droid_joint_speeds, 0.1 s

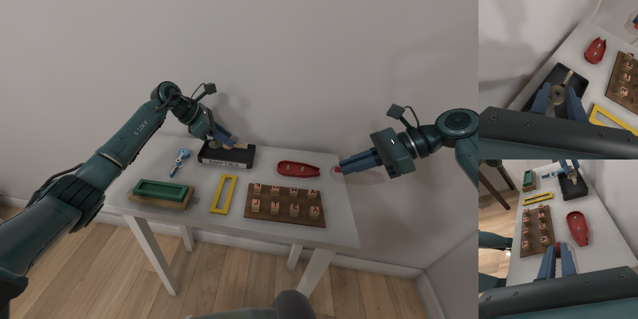R joints 53 34 -34 74 99 -89 115, 543 -154 87, -2 79 -62, 100 3 0, 11. L joints 54 28 -31 69 -102 79 -48, 626 165 68, 29 -66 -70, -92 -40 0, 30. Torso joints 254. Base. Head 12 41. Camera 112 18 441, 74 16 -65, 21 -98 0

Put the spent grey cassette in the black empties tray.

[0.00, 0.00, 0.00, 0.00, 0.00, 0.00, 0.00, 1.00, -0.11, 0.01, -0.02, -0.02, 0.00, -0.10, -0.10, 1.00, 0.000, 0.000, 0.000, 0.00, 0.00, 0.00]
